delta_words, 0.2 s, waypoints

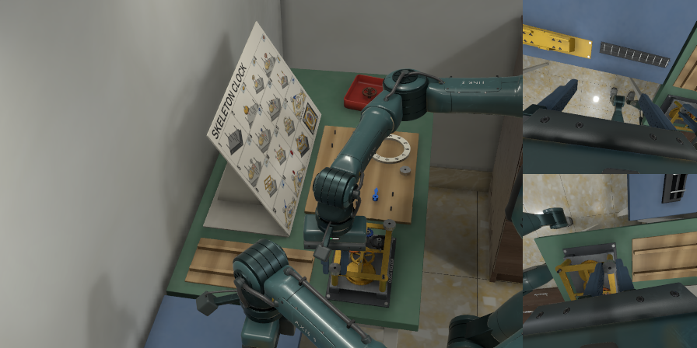R 70 1065 882, 0 100 0, -99 0 10, 22. L -51 967 633, 0 100 0, 22 0 97, 110. Base. Camera 1139, -4 68 73, 100 7 0

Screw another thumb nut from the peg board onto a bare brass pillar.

R away 1 cw 7 close 22 L right 0 B500500500
